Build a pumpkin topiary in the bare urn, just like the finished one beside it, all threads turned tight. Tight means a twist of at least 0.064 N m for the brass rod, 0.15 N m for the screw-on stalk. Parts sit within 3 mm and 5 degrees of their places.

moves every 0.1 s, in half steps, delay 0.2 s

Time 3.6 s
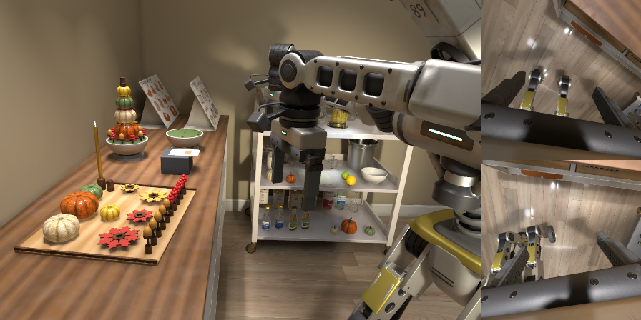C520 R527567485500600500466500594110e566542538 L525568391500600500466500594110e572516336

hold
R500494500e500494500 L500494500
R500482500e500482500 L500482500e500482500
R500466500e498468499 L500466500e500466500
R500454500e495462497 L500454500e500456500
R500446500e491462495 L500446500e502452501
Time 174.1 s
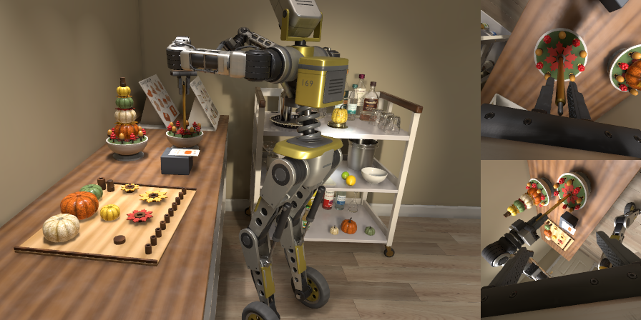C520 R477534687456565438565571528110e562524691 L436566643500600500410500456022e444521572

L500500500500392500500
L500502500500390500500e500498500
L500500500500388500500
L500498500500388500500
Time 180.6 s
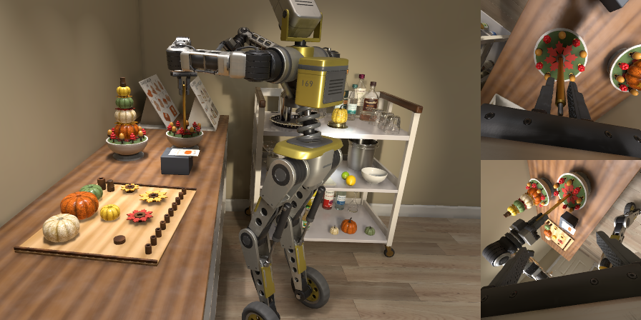C520 R477534687456565438565571528110e562525691 L436566643500600500410500456022e444522572

L500500500500392500500
L500500500500390500500
L500500500500388500500
L500500500500388500500e500498500
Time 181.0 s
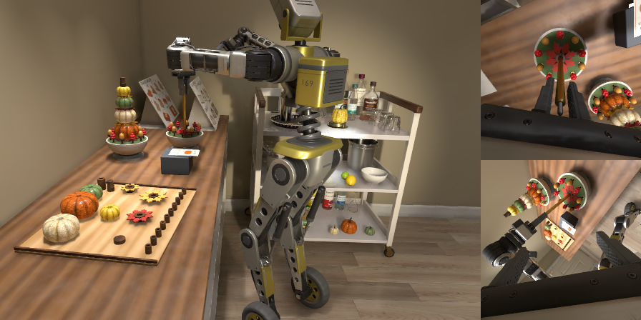C520 R477534687456565438565571528110e562524691 L436566643500600500465500406022e444522572

L500500500500390500500
L500498500500390500500
L500500500500390500500
L500500500500390500500e501498498
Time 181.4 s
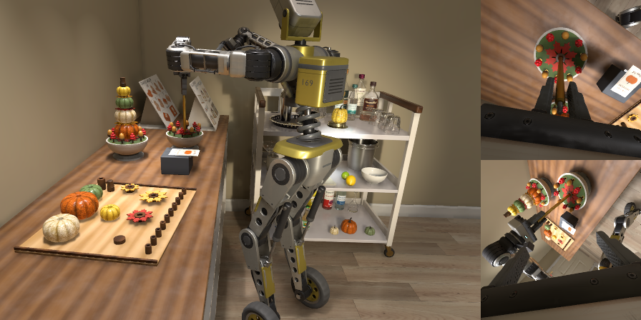C520 R477534687456565438565571528110e562524691 L436566643500600500547500412022e444522572

L500500500500390500500
L500498500500390500500
L500500500501390498500
Re500502500 L500500500500390500500e500498500
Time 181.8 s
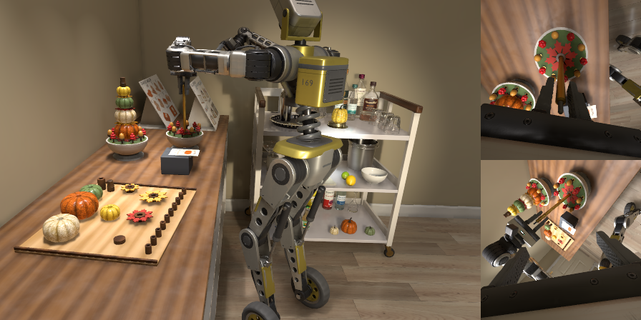C520 R477534687456565438565571528110e562524691 L436566643500600500597500476022e444523572

L500500500500390500500
L499498502500390500500
L500500500500390500500
Re500500500 L500502500500388500500e500498500
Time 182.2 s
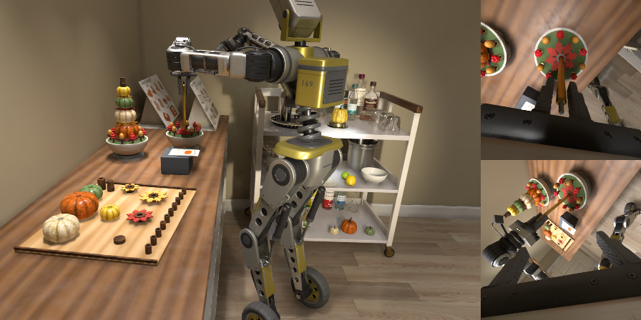C520 R477534687456565438565571528110e562525691 L436566643500600500583500555022e444523572

L500500500500388500500
L500498500500390500500
L500500500501390498500
L500500500501390498500e498500499
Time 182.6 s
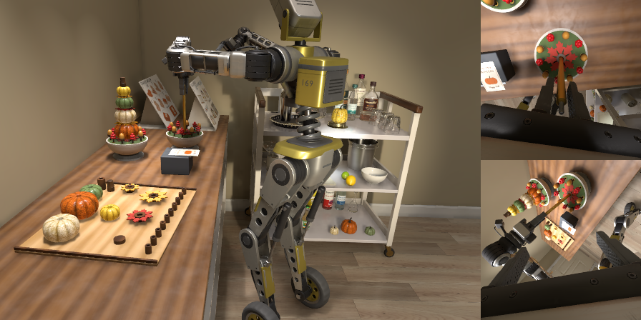C520 R477534687456565438565571528110e562525691 L436566643500600500514500599022e444523572

L500500500500390500500
L500500500500390500500
L502500501500390500500e498502499
L500500500500398500500
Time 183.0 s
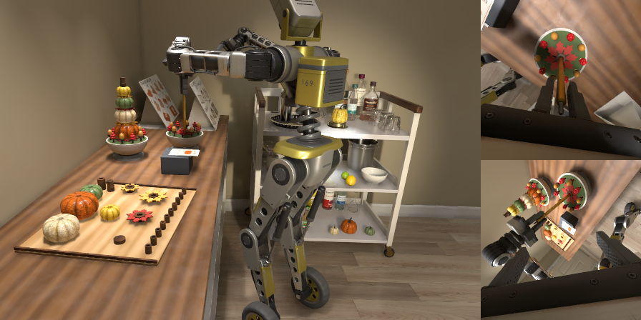C520 R477534687456565438565571528110e562524691 L436566643500600500436500577022e444524572

L500500500500436500500
hold
L500500500500496500500
L500500500500500500487
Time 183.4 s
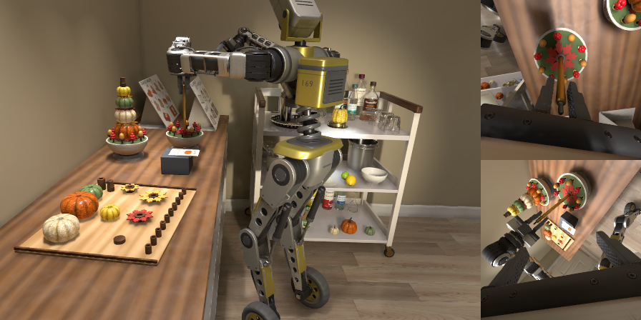C520 R477534687456565438565571528110e562525691 L436566643500600500407500537022e444524572

hold
hold
hold
L500500500500508500497
L500500500500546500506
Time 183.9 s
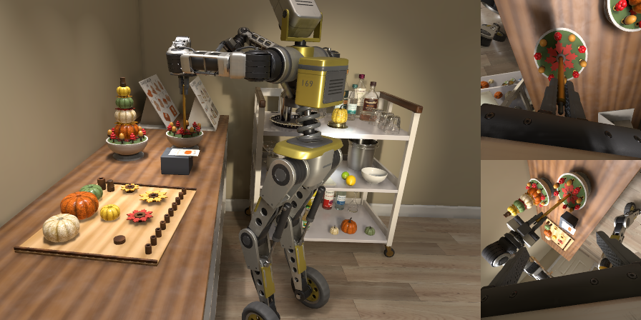C520 R477534687456565438565571528110e562525691 L436566643500600500407500537012e444524572

L500500500500588500500
L500500500500606500500e498494499
L500500500500610500500
L500500500500610500500
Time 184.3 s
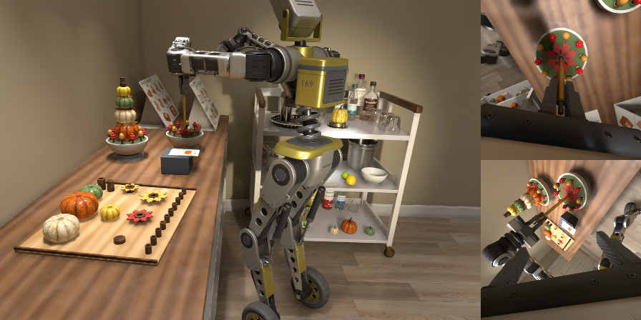C520 R477534687456565438565571528110e562525691 L436566643500600500432500574013e444524572

L501500498500610500500
Re500502500 L501500498500610500500e499494497
L501500498500612500500
L501500498500612500500
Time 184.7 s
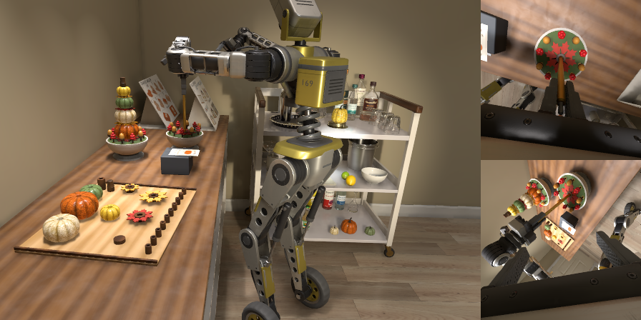C520 R477535687456565438565571528110e562525691 L436566643500600500509500600013e444523572

L501500498500610500500
L501500498500610500500e499496497
L501500498500610500500
L501500498500610500500
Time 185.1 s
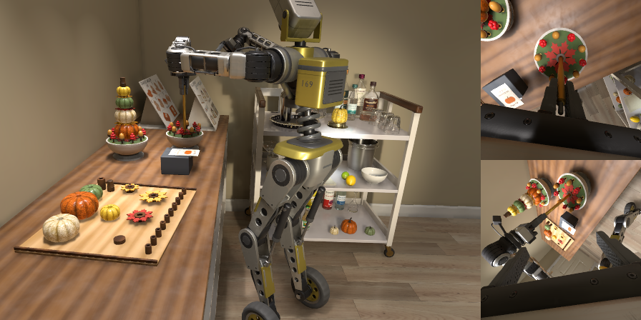C520 R477535687456565438565571528110e562524691 L436566643500600500580500560013e444523572

L501500498500610500500
Re499500502 L501500498500610500500e498494496
L499502497500610500500
L499502497500610500500
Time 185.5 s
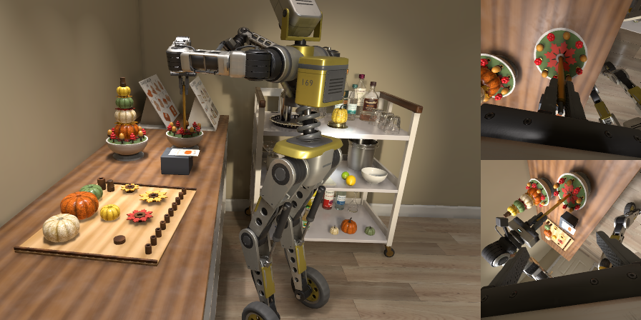C520 R477535687456565438565571528110e562524691 L436566643500600500598500481013e444522572

L499502497500610500500
L499502497500612500500
L499502497500612500500e499496497
Re498504499 L498502499500610500500
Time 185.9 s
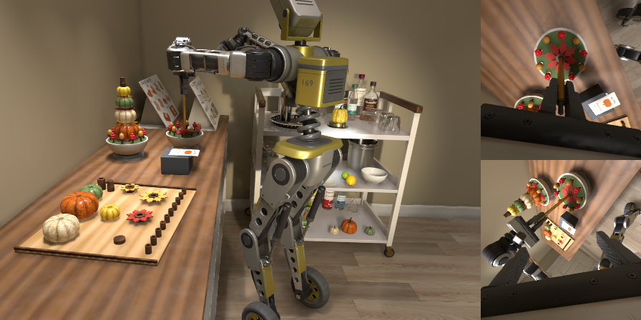C520 R477535687456565438565571528110e562524691 L436566643500600500551500414013e444522572

L498502499500610500500
L498502499500610500500
L498502499500610500500e499496497
L500502500500610500500
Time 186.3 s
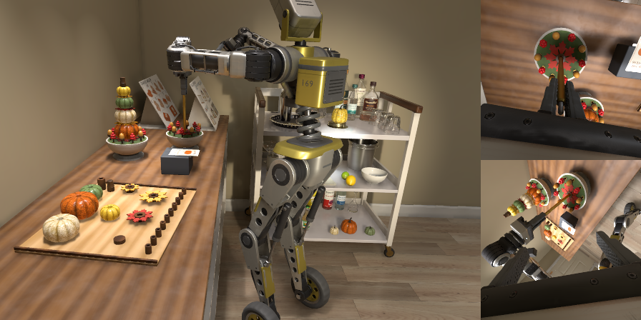C520 R477535687456565438565571528110e562525691 L436566643500600500470500405013e444522572

L500502500500602500500
L500502500500564500500
L500502500500522500510
hold
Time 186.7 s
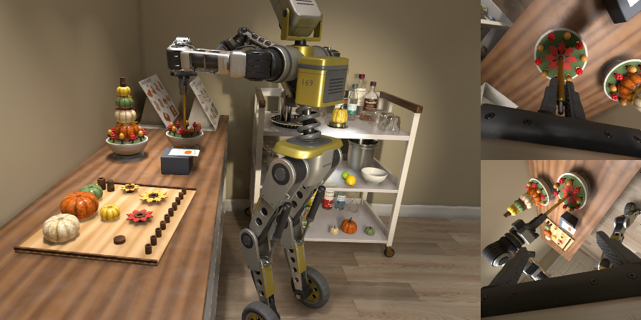C520 R477535687456565438565571528110e562525691 L436566643500600500412500452013e444522572

L500502500500500500500
hold
L500498500
hold
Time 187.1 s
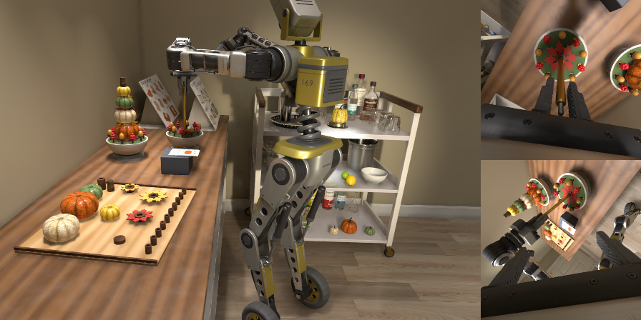C520 R477534687456565438565571528110e562525691 L436566643500600500410500456023e444522572

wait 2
L500500500500454500500
Re499500502 L500500500500406500500e499496497
L500500500500390500500
L498500499500390500500
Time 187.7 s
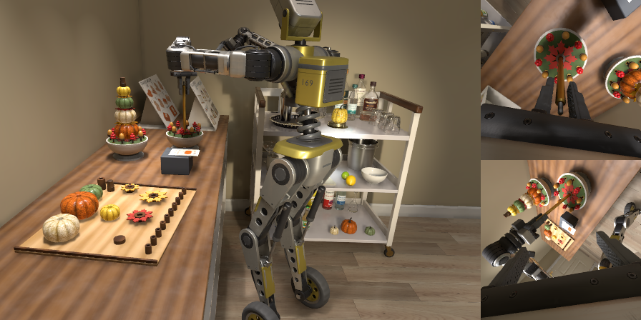C520 R477535687456565438565571528110e562525691 L436566643500600500431500428023e444522572

L500500500500390500500
L500500500500390500500e500500500
L500500500500390500500
L500500500500390500500
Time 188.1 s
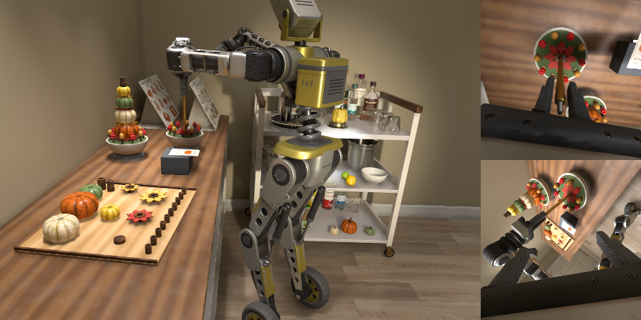C520 R477534687456565438565571528110e562524691 L436566643500600500507500400023e444522572

L500502500500390500500e501500498
L500500500500390500500
L500498500501390498500
L500500500501390498500e500498500
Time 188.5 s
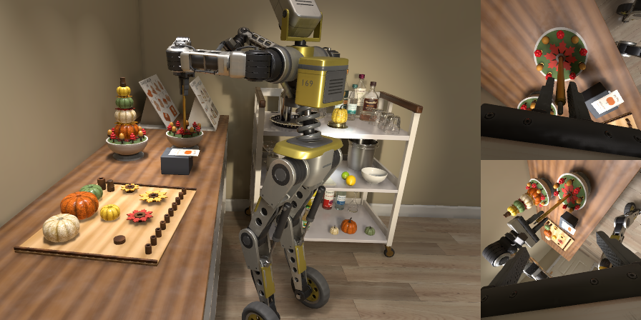C520 R477535687456565438565571528110e562525691 L436566643500600500579500438023e444522572

L500500500500390500500
L500500500500390500500
L500500500500390500500
L500500500500388500500
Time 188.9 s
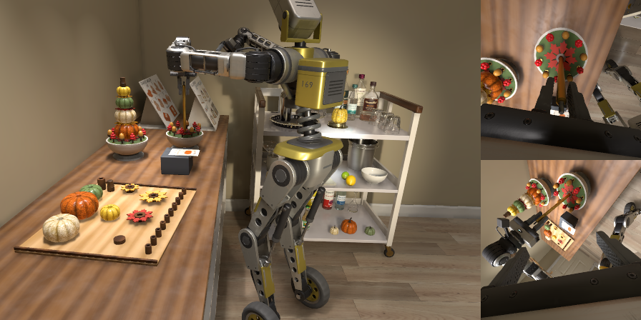C520 R477534687456565438565571528110e562525691 L436566643500600500599500517023e444523572

L502500501500388500500e500500500
L500500500500390500500
L500500500501390498500
L500502500501390498500e498500499
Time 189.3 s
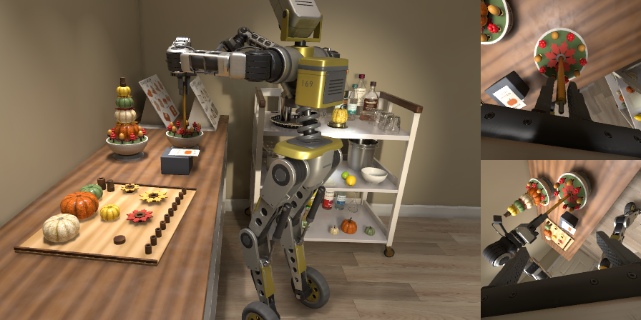C520 R477534687455565438565571528110e562524691 L436566643499600500553500585023e444523572

L500500500500390500500
L500498500500390500500
L500500500500390500500
L500502500500390500500e498500499
